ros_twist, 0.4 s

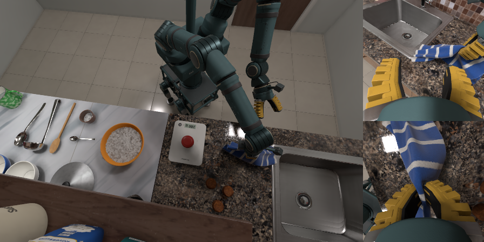R 732 -210 115, 14 15 -98, 71 -70 0, 2. L 654 -52 170, 86 -22 -47, -25 -97 0, 62. Camera 667 -504 840, -29 17 -94, 58 81 -3

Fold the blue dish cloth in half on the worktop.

right_twist: {linear: {x: -0.005, y: 0.001, z: 0.062}, angular: {x: 0.00, y: 0.00, z: 0.00}}
right_gripper: {position: 0.004}
left_twist: {linear: {x: 0.000, y: 0.000, z: 0.000}, angular: {x: 0.00, y: 0.00, z: 0.00}}
left_gripper: {position: 0.061}
